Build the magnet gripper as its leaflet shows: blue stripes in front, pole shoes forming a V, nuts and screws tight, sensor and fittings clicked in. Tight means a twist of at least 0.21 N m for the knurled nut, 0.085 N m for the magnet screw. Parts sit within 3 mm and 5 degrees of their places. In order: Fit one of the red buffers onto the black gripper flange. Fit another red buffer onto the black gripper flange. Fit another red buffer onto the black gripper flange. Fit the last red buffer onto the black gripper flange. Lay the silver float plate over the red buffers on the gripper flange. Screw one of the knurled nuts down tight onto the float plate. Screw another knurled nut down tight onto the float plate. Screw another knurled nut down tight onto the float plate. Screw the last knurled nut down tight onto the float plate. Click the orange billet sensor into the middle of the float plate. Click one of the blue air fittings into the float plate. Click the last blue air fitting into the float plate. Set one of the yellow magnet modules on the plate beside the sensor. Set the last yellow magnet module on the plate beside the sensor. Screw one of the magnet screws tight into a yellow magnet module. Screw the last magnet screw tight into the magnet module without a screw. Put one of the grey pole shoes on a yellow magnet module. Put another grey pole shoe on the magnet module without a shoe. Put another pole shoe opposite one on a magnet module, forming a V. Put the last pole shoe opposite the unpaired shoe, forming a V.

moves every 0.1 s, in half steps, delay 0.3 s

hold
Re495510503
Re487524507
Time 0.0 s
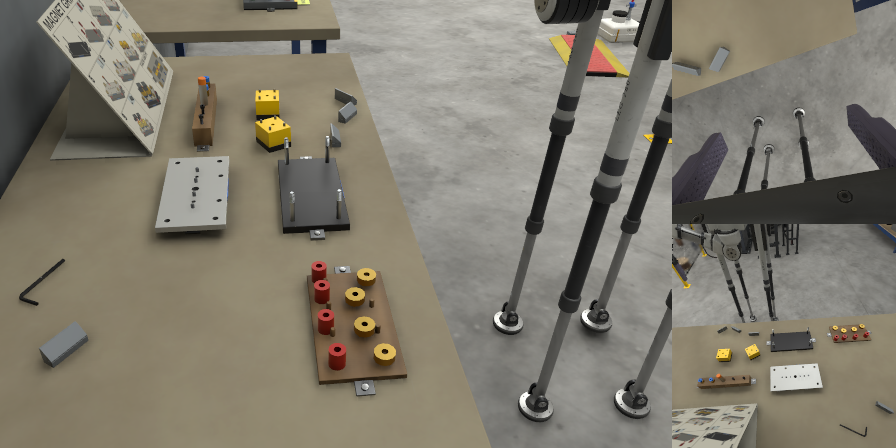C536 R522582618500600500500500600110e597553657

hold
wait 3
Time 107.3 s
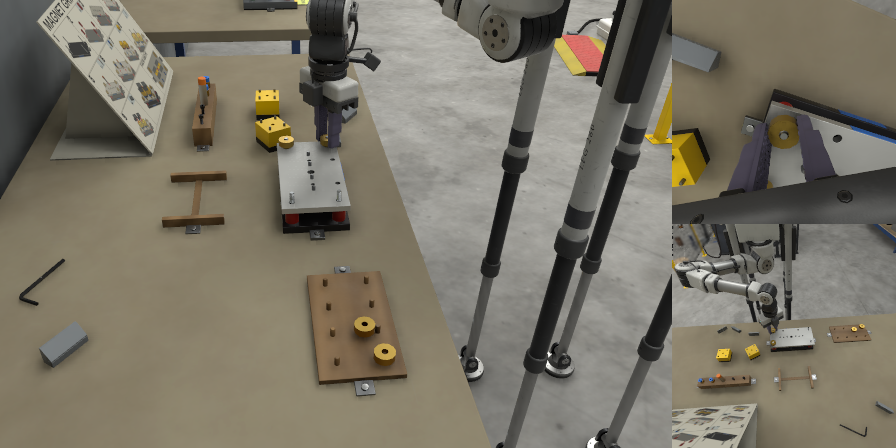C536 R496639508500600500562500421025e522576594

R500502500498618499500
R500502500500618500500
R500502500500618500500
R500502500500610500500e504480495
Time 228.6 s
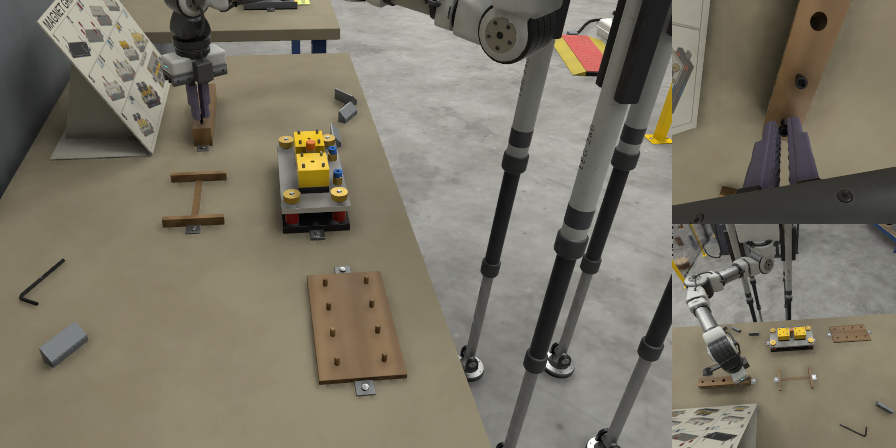C536 R434640534501600500581499559008e509584582

hold
R500478500
R500454500
R501432498500498500500
R504426495500494500500
R513426487500482500500
R524432476500470500500
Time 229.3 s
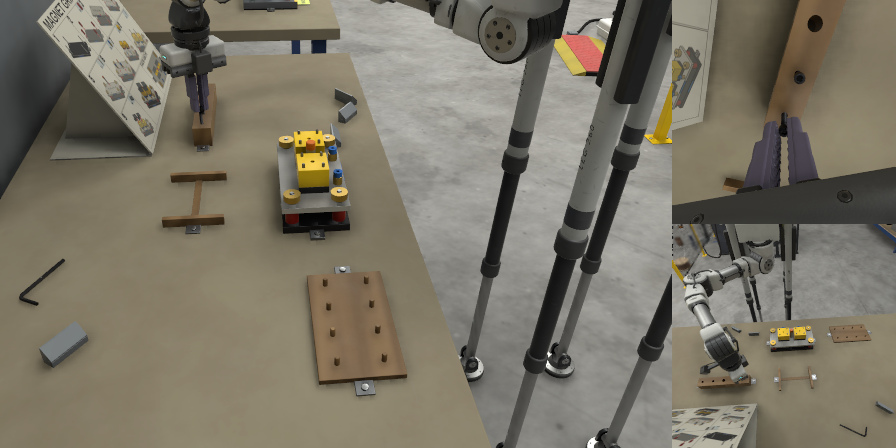C536 R434634534500600500581499559008e509581582

R540442460500452500500
R552450445500436500500
R568460429500422500500
R579466415498412499500
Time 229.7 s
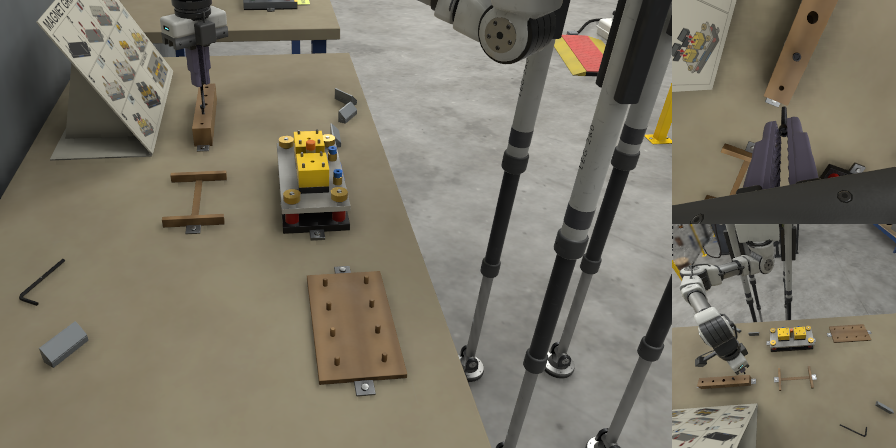C536 R437620530500600500571500570008e510574581

R590476405501404498500e499474489
R596484400501398498500e492476481
R600492396501396498500e485488475
R600498396500396497500e474506466
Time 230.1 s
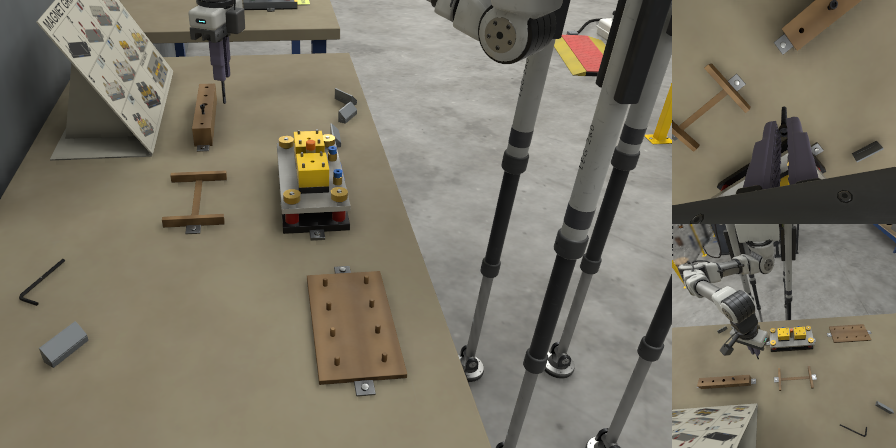C536 R451612515500600500523500597008e511571581

R600500396500396497500
R597500399498400499500
R587502408498416499500
R573504423498436499500
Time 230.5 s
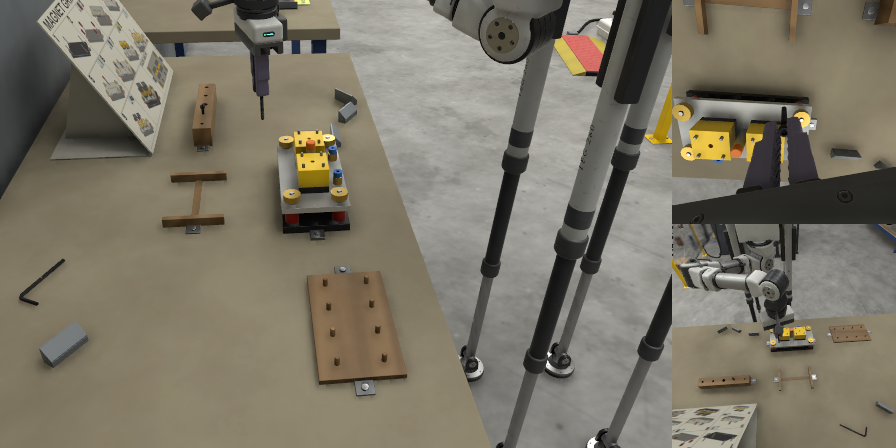C536 R471610495500600501453499588008e508568576

R552506445498462499500
R535508464500484500500
R517506483500496500500
hold
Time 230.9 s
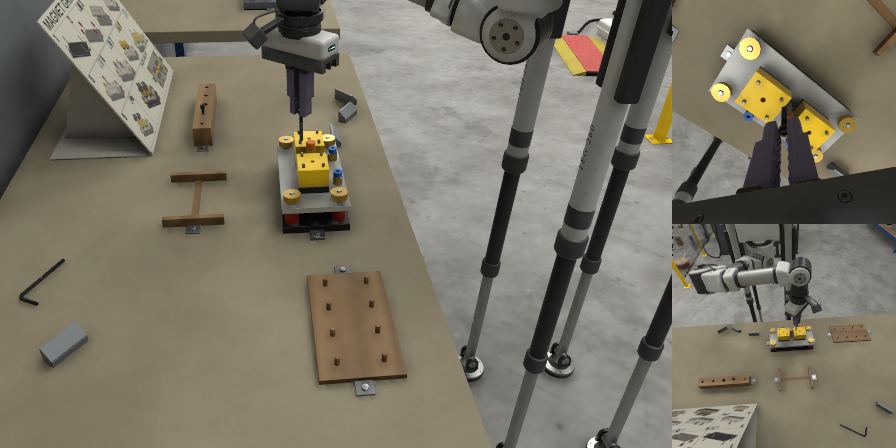C536 R487611477500600501414500551008e501570565

R500502500
hold
hold
hold
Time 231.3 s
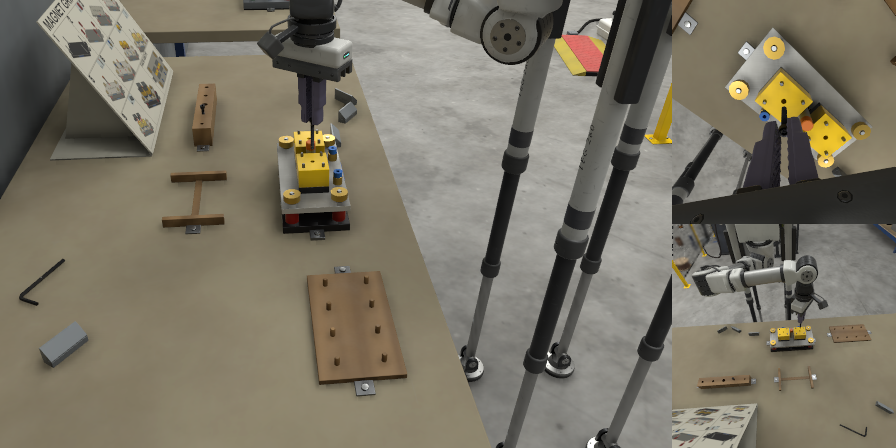C536 R490612474500600500412499548008e499570561

R500514500
R500528500
R500534500
R498528499
R501530498
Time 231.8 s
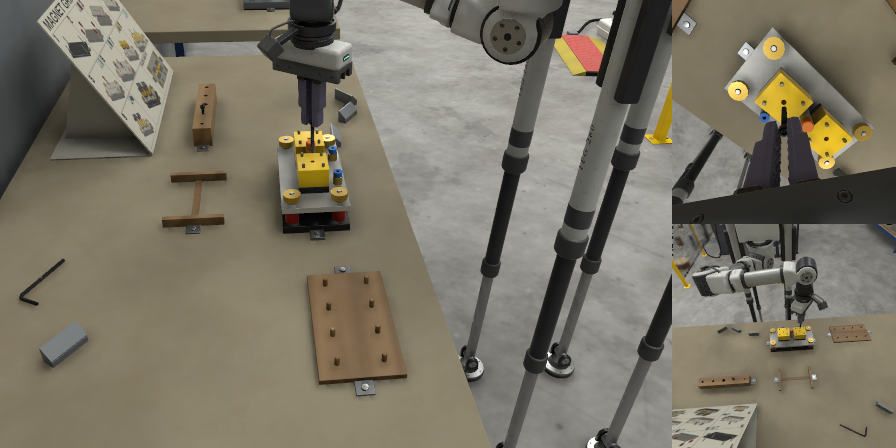C536 R490614474500600500412500548008e499571561

R501538498
R500544500
R500544500
R500536500
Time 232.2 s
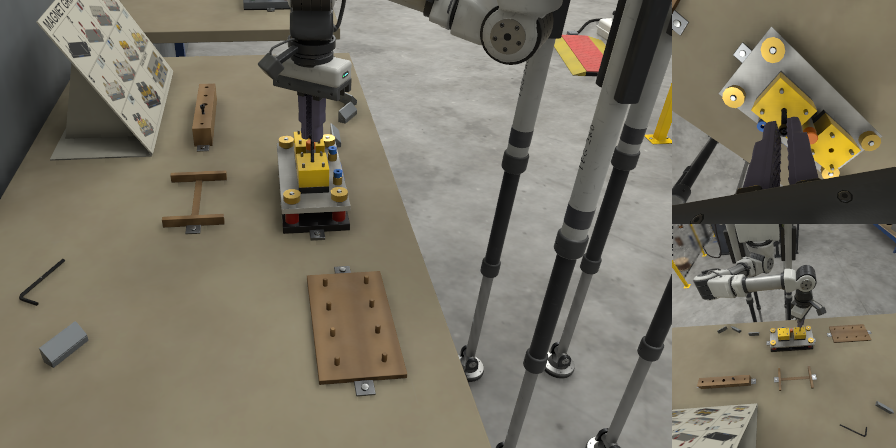C536 R490620473500600500412500548008e499574562

R500524500
R500512500
hold
hold
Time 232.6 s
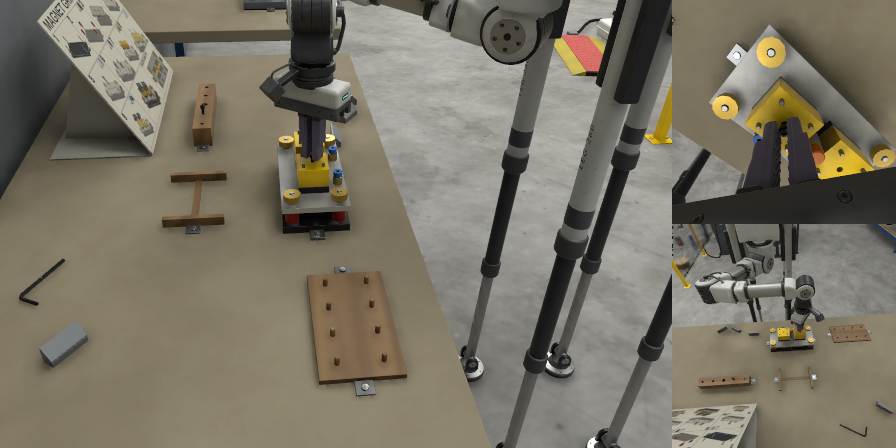C536 R490628474500600501412499548008e498578562

R500504500500546500500
R500504500498592499500
R500504500498618499500
R500504500500620500500
R500504500500622500500
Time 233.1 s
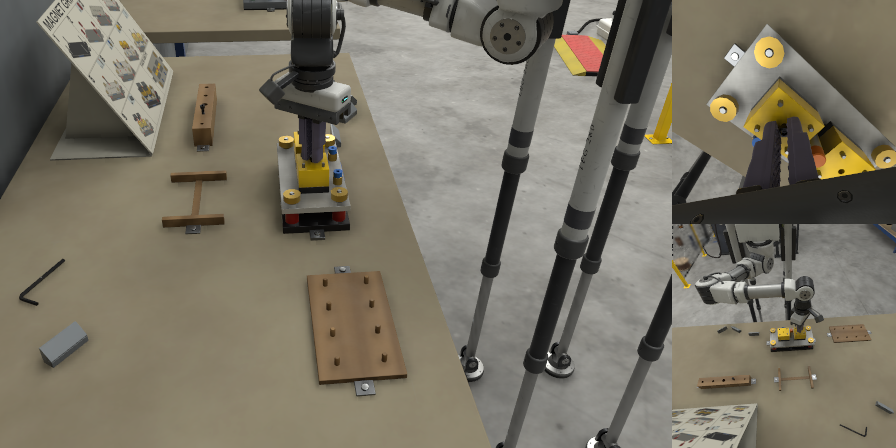C536 R490629474500600501417499556008e498578563

R500504500500622500500
R501504498498622499500
R501502498498620499500
R501502498500620500500
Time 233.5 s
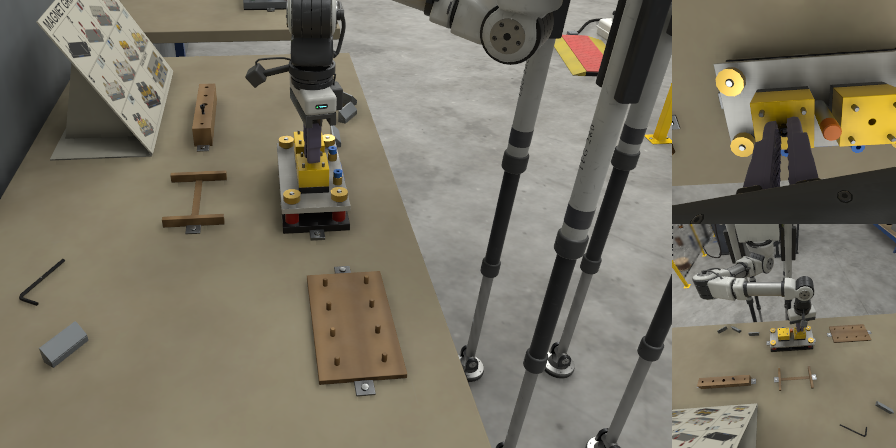C536 R490629474499600500484500599008e499573563

R501502498500620500500
R501502498498622499500
R501502498498622499500
R501502498500620500500e501494498
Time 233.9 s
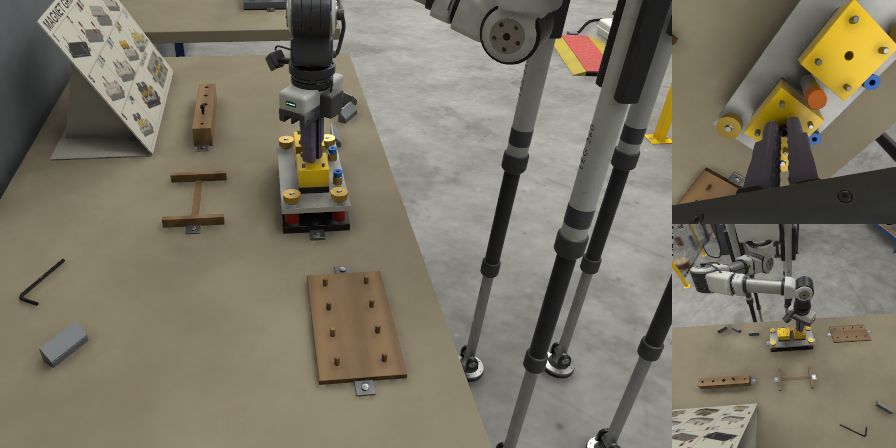C536 R490629474500600500562500578008e501567563

R500502497500620500500
R500502497498620499500e501496498
R500502497498620499500e499506502
R498502499500620500500
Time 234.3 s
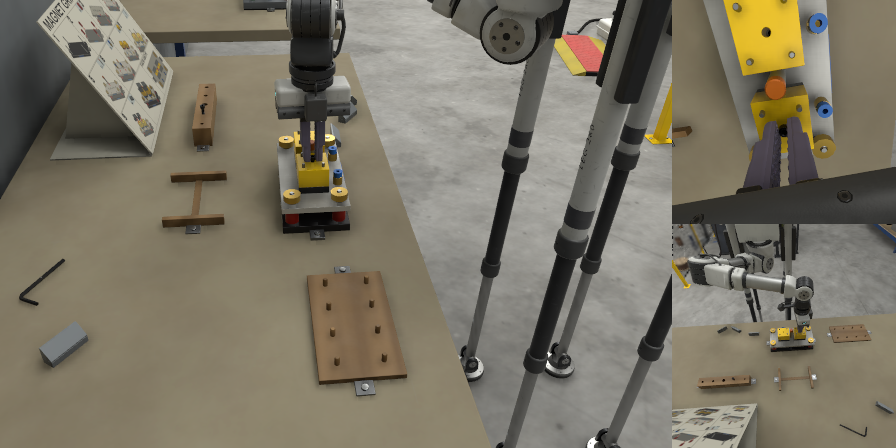C536 R490629474500600500600500507008e503562562

R498502499500620500500e497506500
R498502499500620500500e497508500
R498502499500620500500
R498502499500620500500e499504502
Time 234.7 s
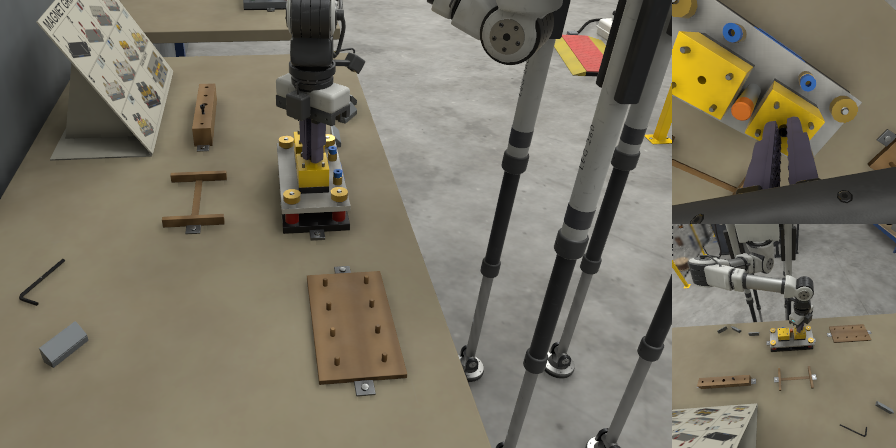C536 R490629474500600500572500431008e503561562

R498502499500620500500e499504502
R497502500500620500500e500502500
R499502502500620500500e498506499
R499502502500620500500
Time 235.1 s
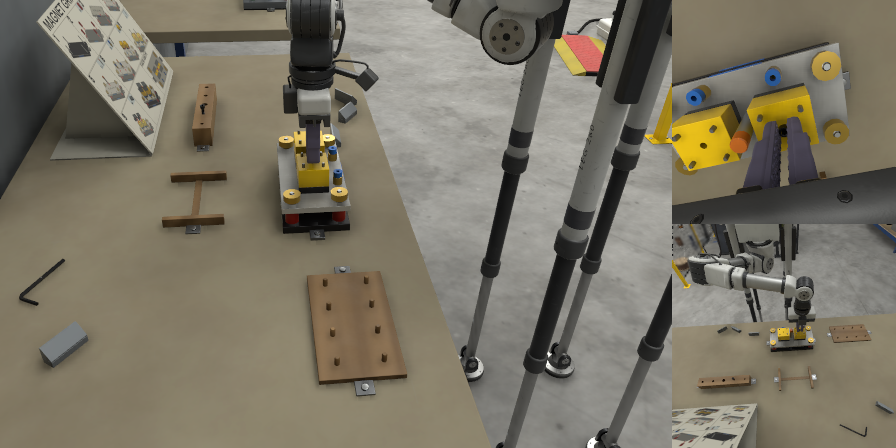C536 R490629474500600500498500400008e503561562

R499502502500612500510e504486498
R499502502500574500505
hold
R499502502501506498500
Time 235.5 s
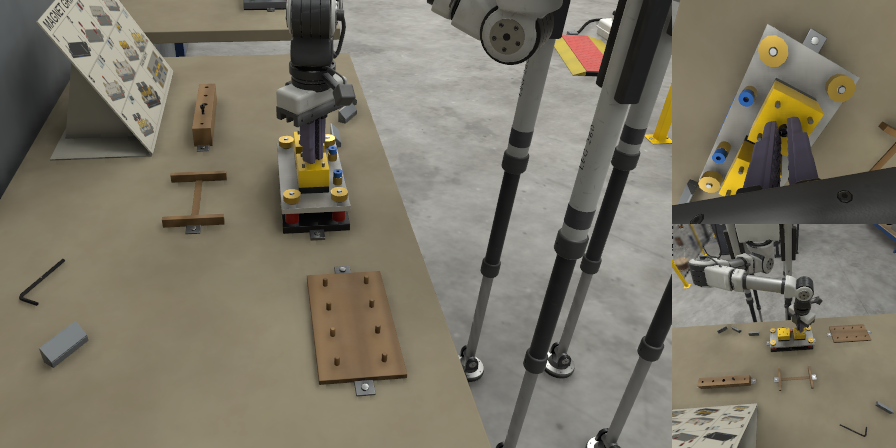C536 R490629474500600500425500434008e503562563

hold
hold
hold
hold
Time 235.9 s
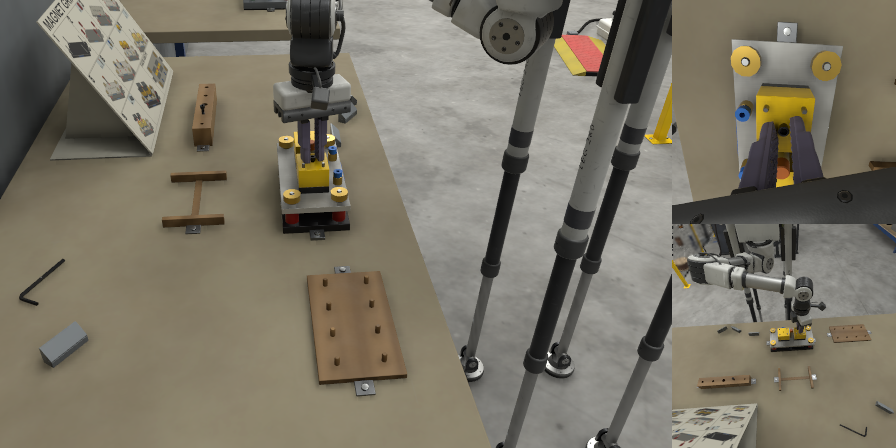C536 R490629474500600500407500462013e503560562

R500500500500454500500
R500500500499410502500
R500500500499386502500
R500498500500384500500
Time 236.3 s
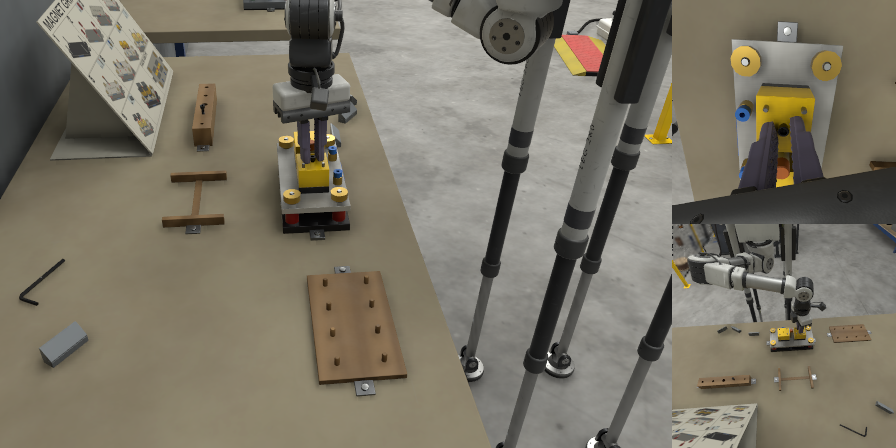C536 R490629474500600500408500461013e503560562

R500498500502384501500
R500500500500384500500
R500500500500384500500e490538500
R500500500500384500500
